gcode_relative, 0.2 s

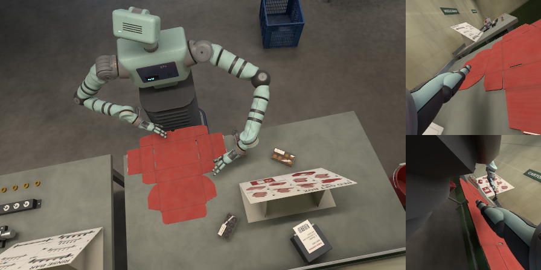R 264 -105 790, 16 22 -96, 58 77 27, 25, tips 46 87 63, 23 121 81, 4 128 86. L 531 238 841, -5 -28 -96, -61 77 -19, 25, tips 47 -87 63, 23 -121 81, 3 -129 86. Base. Camera 971 171 2096, -44 -1 -90, 16 98 -9

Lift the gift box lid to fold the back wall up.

T1 G91 G1 X0.4 Y1.1 Z-17.4 A0.9 B-0.8 C0.7 S24.9
T2 G91 G1 X37.4 Y12.1 Z-25.9 A-3.4 B-1.8 C-0.1 S25.0
